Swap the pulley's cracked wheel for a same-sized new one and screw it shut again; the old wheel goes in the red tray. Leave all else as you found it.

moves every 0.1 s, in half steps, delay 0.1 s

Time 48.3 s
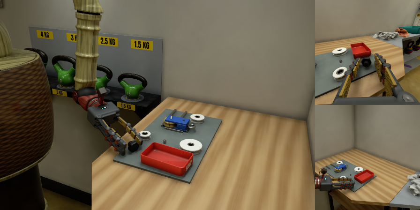C523 R487603427564526428425500434049e444481477

R493478505
R490460508
R488454509
R488462507
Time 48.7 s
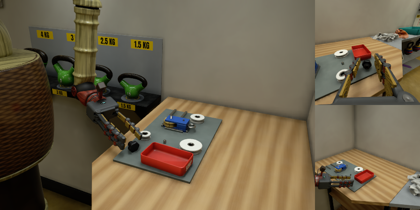C523 R486597428564526428425500433049e442475478

R493476505
hold
hold
hold
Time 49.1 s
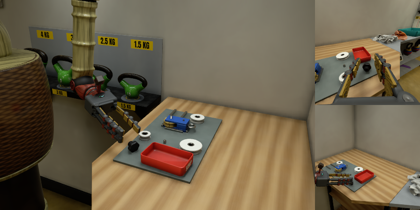C523 R485594429564526428425500434049e441472479

hold
hold
R499494496509500505500
R502490495516500513500
R504486494523500519500
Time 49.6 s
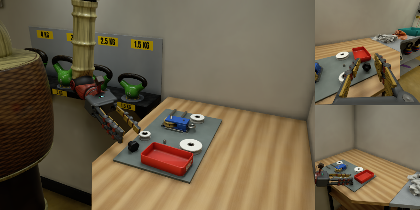C523 R486594429563530429425501434049e440467476

R501486493529502523500
R503484492529502525500
R504486494529500525497
R504488494529500525500
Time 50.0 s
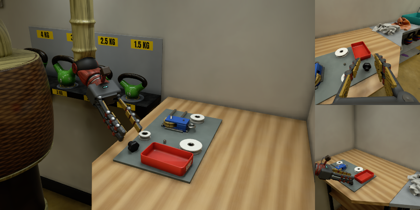C523 R487592427556554437425501434049e436448467

R504490494529500525500
R503492492529500525500
R503496492527502526500
R504496494527502526500
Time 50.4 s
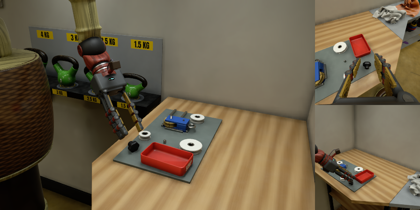C523 R488590426543576451425500434046e433435457

R502500495529500525500
R503500492529500525500
R501500493529500523500
R502500495523500519500
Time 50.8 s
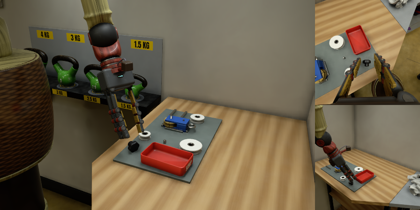C523 R489590425527591469424500434046e439427448

R499500496517500515500
R497498499514502514500
R497498499513502512500
R499498496512500508500
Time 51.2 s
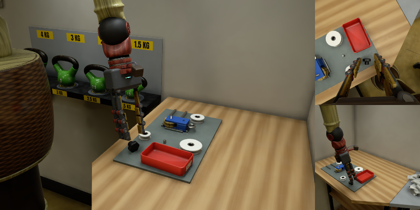C523 R490591424516597481424500435046e450423441

R500498496509500507500
R499498496507500506500
R497500497507500506500
R500496500507500506500
